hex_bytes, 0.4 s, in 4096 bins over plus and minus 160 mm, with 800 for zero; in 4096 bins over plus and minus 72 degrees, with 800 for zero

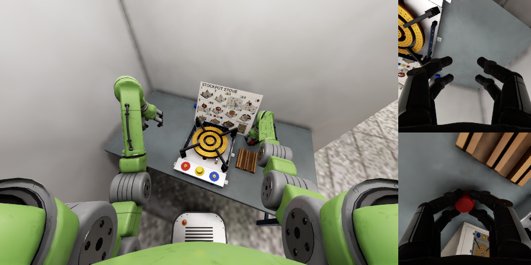R 362 824 491, 0 100 0, -99 0 -17, 7, tips 21 -9 143, 18 13 145, -18 13 145, -18 -15 145. L -227 523 426, -2 96 28, -100 0 -7, 42, tips 19 29 146, 18 -29 146, -18 -29 147, -18 29 146. Base. Head 0 55. Camera 846, 0 82 57, 100 0 0

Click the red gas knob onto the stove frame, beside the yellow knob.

8659BE5298007FF808FFF7F37F48018008008008008008008008008007FF7FC800800800800AA9800800800800800800800800800800800800800800800800800
